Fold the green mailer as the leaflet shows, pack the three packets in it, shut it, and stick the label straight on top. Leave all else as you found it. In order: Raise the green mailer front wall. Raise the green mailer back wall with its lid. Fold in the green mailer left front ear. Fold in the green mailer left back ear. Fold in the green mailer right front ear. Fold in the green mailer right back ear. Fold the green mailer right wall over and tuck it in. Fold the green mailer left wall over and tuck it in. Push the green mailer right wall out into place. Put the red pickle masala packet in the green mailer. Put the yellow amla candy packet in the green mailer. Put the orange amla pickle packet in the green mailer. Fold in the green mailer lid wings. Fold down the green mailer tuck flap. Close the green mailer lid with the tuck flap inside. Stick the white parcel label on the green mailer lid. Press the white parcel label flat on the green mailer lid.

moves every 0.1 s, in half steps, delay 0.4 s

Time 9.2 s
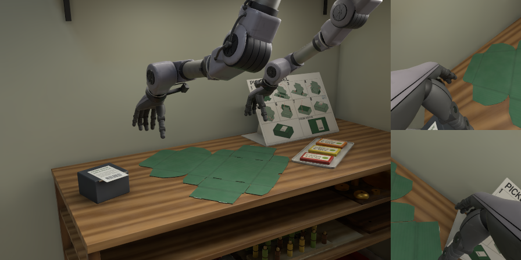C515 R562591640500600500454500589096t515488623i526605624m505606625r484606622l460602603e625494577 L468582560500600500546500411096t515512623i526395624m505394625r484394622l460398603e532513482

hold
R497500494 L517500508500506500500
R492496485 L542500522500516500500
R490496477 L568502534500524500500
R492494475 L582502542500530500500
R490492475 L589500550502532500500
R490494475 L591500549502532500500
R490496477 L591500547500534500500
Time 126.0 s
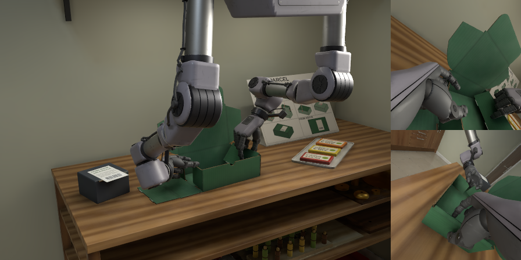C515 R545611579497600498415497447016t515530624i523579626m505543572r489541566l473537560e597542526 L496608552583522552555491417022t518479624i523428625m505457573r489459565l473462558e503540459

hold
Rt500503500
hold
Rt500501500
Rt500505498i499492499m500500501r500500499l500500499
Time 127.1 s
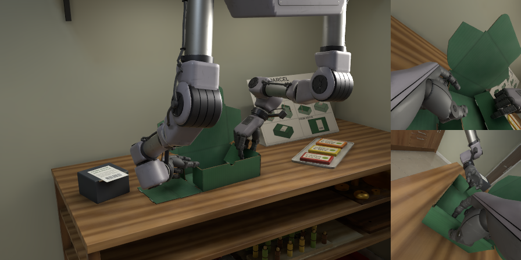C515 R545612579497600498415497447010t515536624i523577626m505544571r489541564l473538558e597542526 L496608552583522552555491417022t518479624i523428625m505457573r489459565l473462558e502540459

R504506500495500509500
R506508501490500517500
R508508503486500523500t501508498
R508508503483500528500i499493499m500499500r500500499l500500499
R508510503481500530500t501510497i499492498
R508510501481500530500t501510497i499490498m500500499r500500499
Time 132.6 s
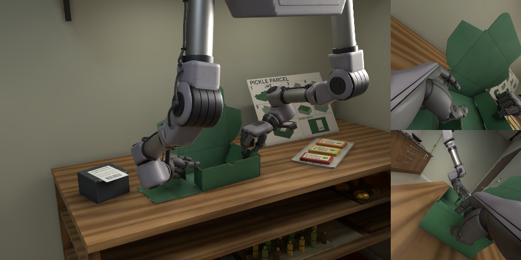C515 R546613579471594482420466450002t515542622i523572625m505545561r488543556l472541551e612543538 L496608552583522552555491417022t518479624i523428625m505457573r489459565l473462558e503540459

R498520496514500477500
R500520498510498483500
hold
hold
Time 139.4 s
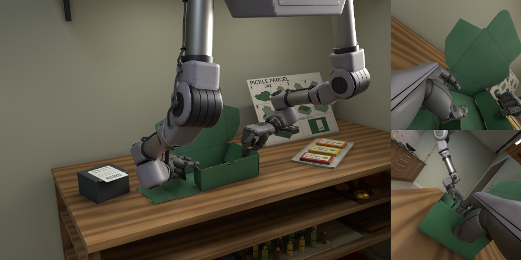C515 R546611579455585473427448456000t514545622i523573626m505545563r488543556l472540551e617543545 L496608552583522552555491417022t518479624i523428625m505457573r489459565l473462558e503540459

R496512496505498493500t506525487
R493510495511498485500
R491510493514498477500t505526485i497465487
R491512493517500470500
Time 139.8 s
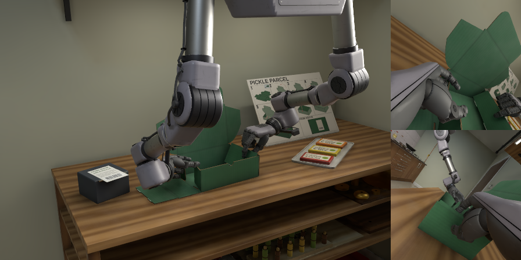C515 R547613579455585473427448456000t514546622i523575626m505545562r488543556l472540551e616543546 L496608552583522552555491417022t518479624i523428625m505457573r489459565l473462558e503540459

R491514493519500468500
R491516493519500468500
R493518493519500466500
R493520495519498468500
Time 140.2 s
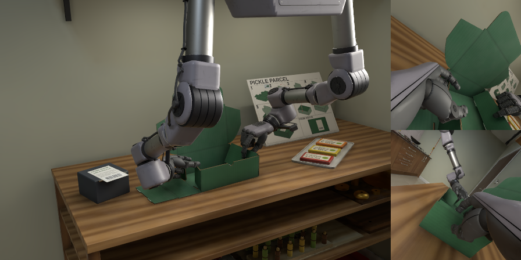C515 R546612579468593480421463451000t515546622i523574626m505544561r488543556l472540551e613543539 L497608552583522552554491417022t518480624i523428625m505457573r489459565l473462558e502540459

R495522494518498474500
R498522496514500479500
Ri497470489
R502524498505498491500
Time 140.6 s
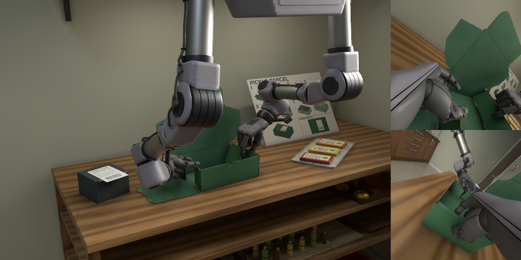C515 R546612579488599492416485448000t514544623i523572624m505545562r488543556l472540551e603543530 L496608552583522552555491417022t518479624i523428625m505457573r489459565l473462558e503540459

hold
hold
R504518500502500498500t504524489i498478494
R504512500500500502500t501508497i499492499
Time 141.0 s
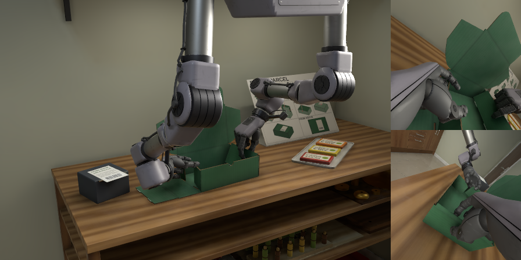C515 R545612579495600497415494448000t514542623i523571623m505545562r488543556l472540551e598542527 L496608552583522552555491417022t518479624i523428625m505457573r489459565l473462558e502540459

R504508500498498504500t500499500i500500501
R504504500498498504500i500501500
hold
R504504500500500500500t500500499i500500499
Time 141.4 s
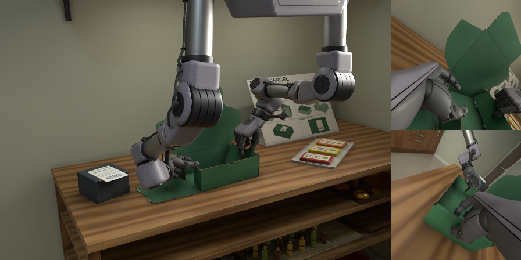C515 R545612579494600496415492448001t514542623i523571624m505545562r488543556l472540551e599543527 L496608552583522552555491417022t518479624i523428625m505457573r489459565l473462558e503540459

Rt500498500i500501500
Rt500497499i500501500
Rt500498500
hold
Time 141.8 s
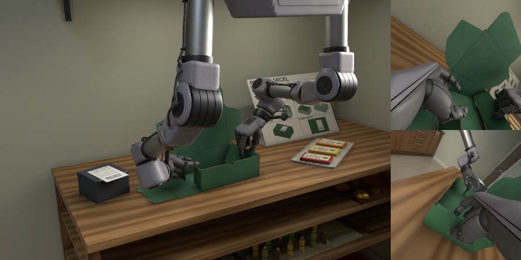C515 R545612579491599494416489448005t514539623i523574624m505545562r488543556l472540551e601543528 L496608552583522552555491417022t518479624i523428625m505457573r489459565l473462558e503540459

hold
R502500502498500502500t501496501i500503502m500499512r501497510l501497508
R502500502497500506500t501500501
R504500502497500506500
R504502502497500506500
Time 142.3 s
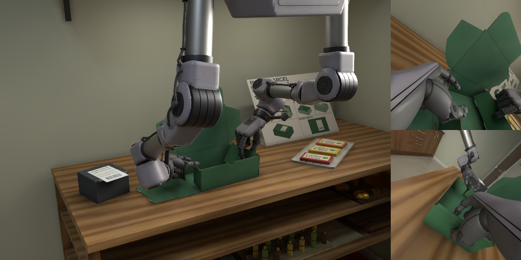C515 R546612579491599494416490448009t514537623i523576624m505545562r488543556l472540551e601543528 L496608552583522552555490417022t518479624i523428625m505457573r489459565l473462558e503540459

R502504500497500506500t500503500i500499500l500500501
R502502500497500506500i500500499
R502502500497500506500t500503500i500500499
R502502500497500506500i500499500
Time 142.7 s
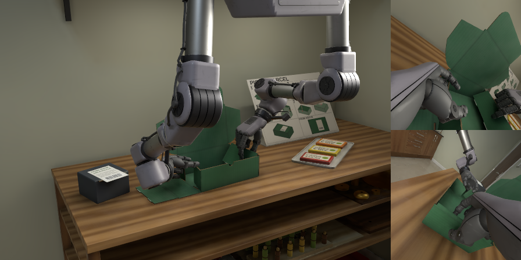C515 R546611579487599492416485448011t515536624i524581626m505543572r489540566l473537559e604543530 L496608552583522552555490417022t518479624i523428625m505457573r489459565l473462558e503540459

R502500500495500507500t500502500
R502500500495500507500t500503500i500499500
R502500500497500506500t501505498i500493500
R500500500497500506500t501506498i499492500m500500499r500500498l500500499
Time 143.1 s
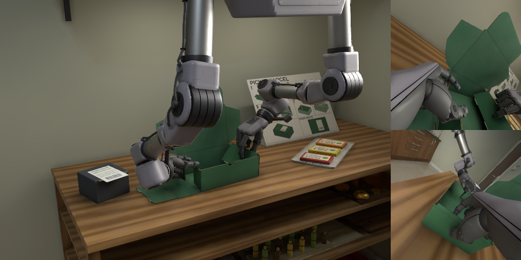C515 R546611579482598489417479448009t515539624i524583625m505543573r489540566l473537560e607543532 L496608552583522552555490417022t518479624i523428625m505457573r489459565l473462558e503540459

R500500500497500506500t501507497i499490499m500500498l500500498
R500498502497500506500t501508497i499492499m500500497r500500497
R500500502496500504500t501509497i499492499l500501498
R500500500t501510497i499492500m500500498
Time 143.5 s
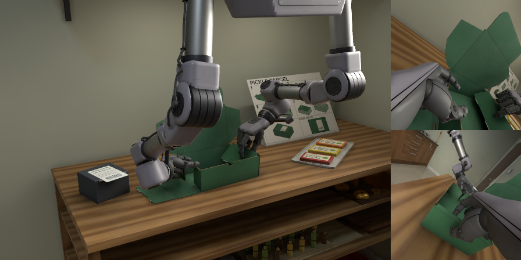C515 R546611579478596486418474449008t515540624i524582625m505544574r489540566l473537560e610543534 L496608552583522552555491417022t518479624i523428625m505457573r489459565l473462558e503540459

Ri499491499m500500498r500501499l500501498
Rt501511496i499490499r500501499
R500500500t501513495i499489498r500500498
Rt501514495i499489498m500500499l500500499
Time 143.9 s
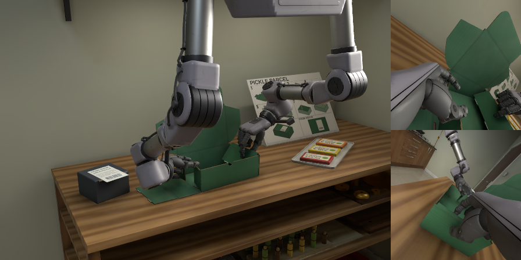C515 R546611579474595484419469450004t515542623i523578625m505544571r489540563l473538557e611543536 L496608552583522552555490417022t518479624i523428625m505457573r489459565l473462558e503540459

Rt502515495i499488498r500500499
Rt502516494i499486497m500500499
Ri499485497m500500499r500501499
Rt503517493i499484496m500500499l500500499
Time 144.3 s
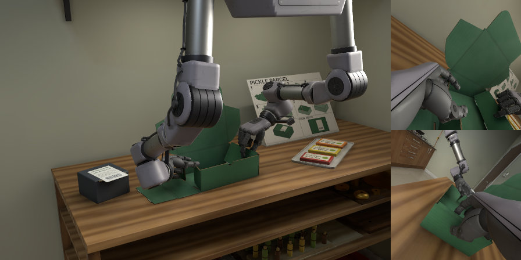C515 R546611579474595484419469450000t515544623i523575625m505544569r489541561l473539556e611543536 L496608552583522552555490417022t518479624i523428625m505457573r489459565l473462558e503540459

Rt503518492i499483496m500500499
Ri499482496m500500499r500500499
Rt503519491i499481495m500500499
Rt503520491i498480495m500500499l500501499
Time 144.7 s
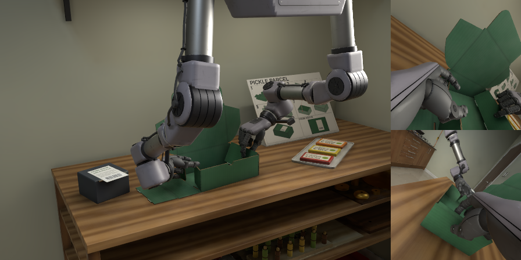C515 R546611579474595484419470450000t515546623i523574625m505544568r488541560l473538555e611543536 L496608552583522552555490417022t518479624i523428625m505457573r489459565l473462558e503540459

Rt503521490i498479494m500500499r500500499
Rt503522489i498478493m500500499
Rt504523489i498477493
Rt504524488i498476493m500500499l500500499
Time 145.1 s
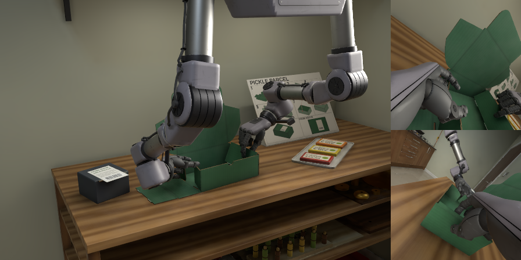C515 R546611579474595484419470450000t515546623i523574625m505544567r488542559l473538554e611543536 L496608552583522552555490417022t518479624i523428625m505457573r489459565l473462558e503540459

R498500498500498502500
R498500498497498508500t505525487i498474492m500501499r500501499
R500502500491500515500t505526486i498473491m500501499
R502504500486498521500
